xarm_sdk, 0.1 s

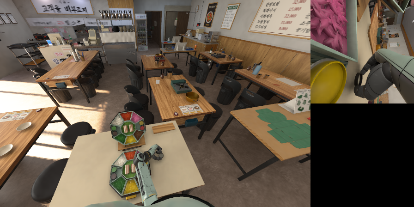R 452 270 821, 39 -59 -71, 84 55 0, 23, tips 19 26 148, 20 84 150, 8 53 81, -14 49 72. Base. Head 38 40. Camera 97 53 1764, 60 47 -64, 61 -79 0
arm.set_servo_cartesian([451.5, 270.1, 821.5, 179.9, 45.0, 123.1])
arm.set_gripper_position(171)
arm.move_thumb(19.3, 25.9, 148.4)
arm.move_index(20.0, 83.8, 150.2)
arm.move_middle(8.4, 52.6, 80.6)
arm.move_ring(-13.8, 49.3, 72.0)
base.move(0.0, 0.0, 0.0)
head.move(37.9, 40.0)

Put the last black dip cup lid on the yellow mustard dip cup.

arm.set_servo_cartesian([451.5, 270.2, 830.3, 180.0, 44.5, 123.1])
arm.set_gripper_position(62)
arm.move_thumb(19.9, 31.7, 147.5)
arm.move_index(20.5, 78.7, 149.0)
arm.move_middle(8.4, 52.6, 80.1)
arm.move_ring(-13.8, 49.8, 71.4)
base.move(0.3, 0.0, 0.0)
